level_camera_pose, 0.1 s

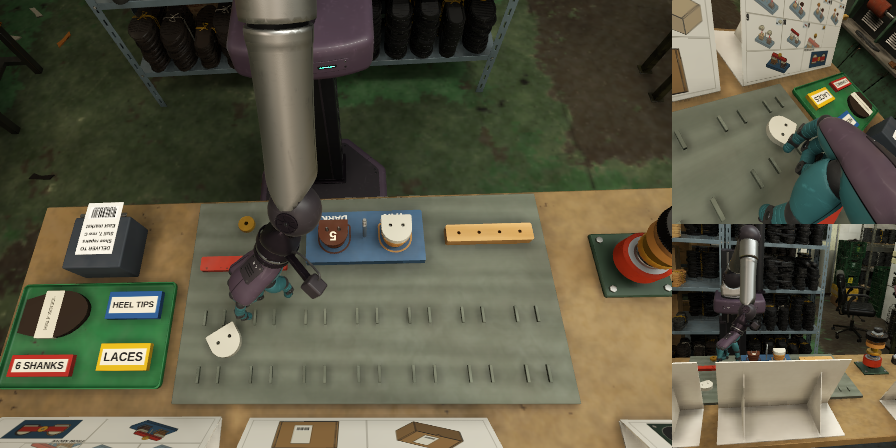R -170 699 146, 6 99 -11, -87 0 -49, 44, tips 15 6 124, 15 87 125, 6 44 74, -10 40 66, -22 39 59. Base. Camera 1634, -6 92 39, 100 7 0
R458675286506599489413500451044t500500500i500500500m500500500r500500500l500500500 B500500500

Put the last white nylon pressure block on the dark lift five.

R444678278507599488418499443044
